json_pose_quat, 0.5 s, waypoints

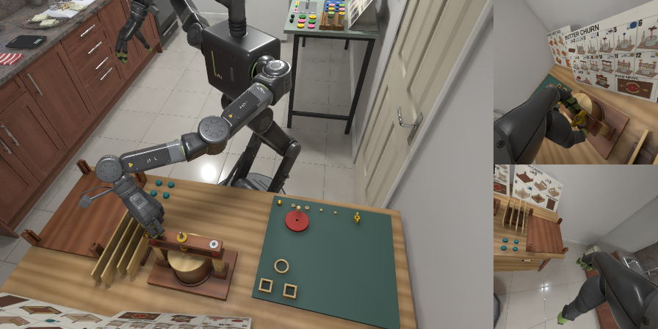R 273 -319 436, 0 0 -100, 100 0 0, 96, tips 15 -12 123, 21 106 124, 4 106 125, -13 107 122, -28 104 102. L 625 297 240, 0 0 -100, 18 -98 0, 41, tips 15 -19 125, 23 -74 125, 6 -74 126, -10 -40 66, -21 -39 60. Base. Camera 696 861 1042, -42 -52 -74, -74 67 -4
{"right": {"position": [0.273, -0.319, 0.436], "rotation": [0.002, -0.707, -0.707, 0.000], "gripper": 0.096, "thumb": [0.015, -0.012, 0.123], "index": [0.021, 0.106, 0.124], "middle": [0.004, 0.106, 0.125], "ring": [-0.013, 0.107, 0.122], "little": [-0.028, 0.104, 0.102]}, "left": {"position": [0.625, 0.297, 0.240], "rotation": [0.000, 0.996, 0.090, 0.001], "gripper": 0.041, "thumb": [0.015, -0.019, 0.125], "index": [0.023, -0.074, 0.125], "middle": [0.006, -0.074, 0.126], "ring": [-0.010, -0.040, 0.066], "little": [-0.021, -0.039, 0.060]}, "base": [0.000, 0.000, 0.000]}

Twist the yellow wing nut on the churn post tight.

{"left": {"position": [0.624, 0.297, 0.236], "rotation": [-0.001, 0.996, 0.090, 0.001], "thumb": [0.015, -0.019, 0.124], "index": [0.024, -0.075, 0.125]}}
